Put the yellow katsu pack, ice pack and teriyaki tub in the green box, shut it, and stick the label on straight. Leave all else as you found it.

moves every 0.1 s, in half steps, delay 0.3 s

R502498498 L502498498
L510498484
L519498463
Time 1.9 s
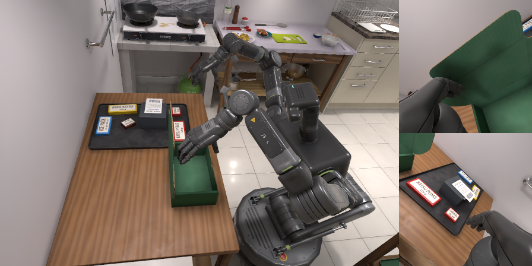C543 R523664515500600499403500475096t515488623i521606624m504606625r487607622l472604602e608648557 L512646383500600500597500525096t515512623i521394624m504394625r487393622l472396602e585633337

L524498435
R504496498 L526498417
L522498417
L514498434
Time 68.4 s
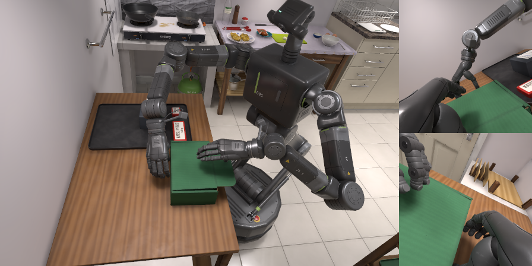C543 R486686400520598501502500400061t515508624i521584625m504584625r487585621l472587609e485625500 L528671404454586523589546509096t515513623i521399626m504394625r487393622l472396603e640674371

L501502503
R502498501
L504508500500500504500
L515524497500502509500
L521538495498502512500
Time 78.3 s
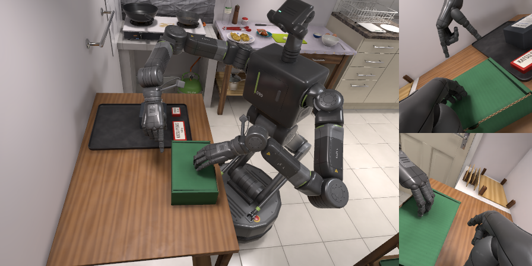C543 R481664415521598500499500400071t515488623i515605624m506543578r490540568l478539563e483614516 L525680403487598516599512508075t515498625i521408625m504408626r488408621l472407607e621668368

Rr500500499
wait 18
R497498519501510498500t500504501i499490501 L502494501500502500500t500496500i500505500m500505500r500505500l500509502
R493498535502520496500t500510501i499484501 L503488499499504502500t500490500m500510500
R489496551503532495500t500511501i500485501 L501484498499506502500i500505500m500505500r500505500
R490496553504536493500t500513500i500487500 L503484499497506501500t500497500i500505500m500505500r500505500
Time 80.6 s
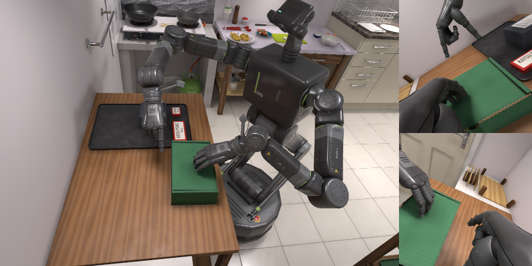C543 R481664415521598500500500400072t515488623i515605624m506543574r490540566l478539560e483614516 L525680403487598516599512508075t515498625i521408625m504408626r488408621l472407607e621668368

R489496555504540493500t500512500i500493500e508470558 L502484496497508501500t500501500i500501500m500501500r500505500
R489496551504540493500t500512500i500495500 L504484493497508501500t500493499i500504500m500504499e502484492
R491496547504540493500t500504500i501495500l501500499 L504484493497510501500t500499500i500502500m500501500
R493496544504540493500t501517499i502480498m500500498r500501498l501500498 L505484491497510501500t500495500i500504500m500502500
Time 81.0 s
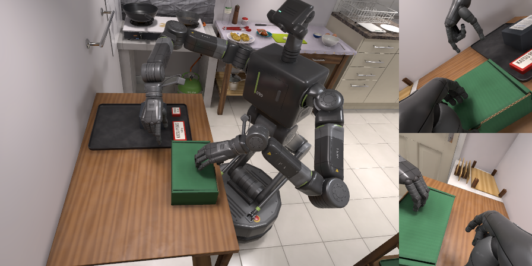C543 R479664423524597498482502402049t515501624i515587625m506543574r490540566l478539560e482611525 L525678402487598516599513505059t515490625i521415625m504416626r488414621l472415609e621667367

R491498543504540493500t500503500i500498500m500500499r500501500l501500500 L505486491497510501500t500502500i500501500m499500500
R492496541505540491500t500503500i500499500r500500501 L506486489497512501500
R493496539506540492500t500496500i499508501m500500501l500500501 L506488489497512501500t500502500i500499500m500499500
R493496539506540492500t500498500 L506490489497512501500
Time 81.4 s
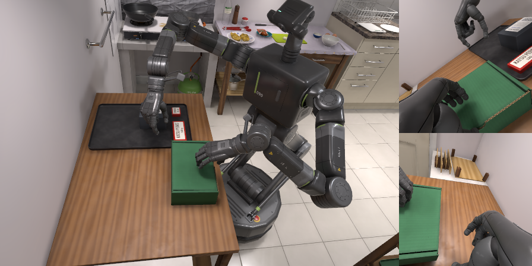C543 R477664432528596493457506410031t515513624i516575625m506543574r490540565l479539559e484605535 L526675401487598515599513498054t515487624i521418625m504418625r488417621l472416609e622664366

R492496536506540494500 L505490491497512501500
R492496536504540493500e507498526 L505490491497512501500
R493496535504540493500i500501500e505502525 L505490491496512500500
R495496536504540493500 L506490489496510500500
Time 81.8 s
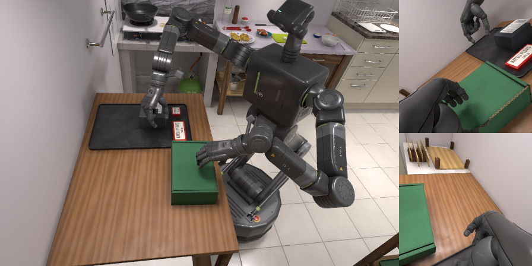C543 R476664439530595489437511423030t515515624i515577625m506543574r490540566l479539560e486602541 L526673399488598514599513491055t515488624i521418625m504418625r488417621l472416609e623662365

R495496536504540493500e505502521 L506490489497510501500
R495498536505540491500e501512519 L506492489497512501500
R494496533505540491500 L506494489497512501500
R494498533506540492500 L506494489497512501500
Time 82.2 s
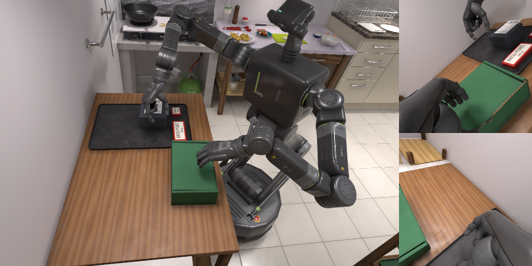C543 R474663446531593483418517445032t515514624i515579625m506543574r490540566l479539560e488602546 L527671397489599512598513483055t515488624i521418625m504418625r488417621l472416609e623661364

R496498534506540494500 L506494489497512501500
R496498534506540494500 L506494489497512501500
R496498534504540493500 L506494489496510500500
R494500533504540493500 L506494489496510500500
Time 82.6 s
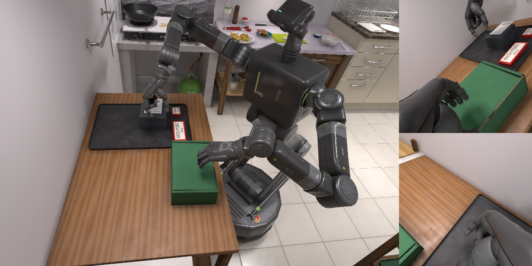C543 R472663452531592477408524469032t515514624i515579625m506543574r490540566l479539560e488603550 L528670395489599512596513475055t515488624i521418625m504418625r488417621l472416609e623660364

R496500534504540493500 L506496489497512501500
R496500534505540491500 L506496489497512501500
R496500534505540491500e501506507 L506496489497512501500
R496500534506540492500e499508506 L506496489496512503500
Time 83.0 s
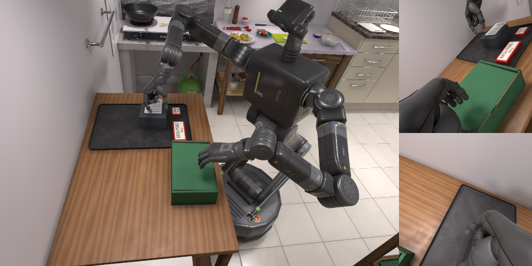C543 R471663459529592472404529496032t515514624i515579625m506543574r490540566l479539560e489603552 L529670393490599510594513467055t515488624i521418625m504418625r488417621l472416609e623659364

R496502534506538494500e501504507 L507498488497512501500
R496500534504538493500 L507498488497512501500
R496502534504538493500 L507496488497510501500
R496502534505540491500 L506498489497510501500
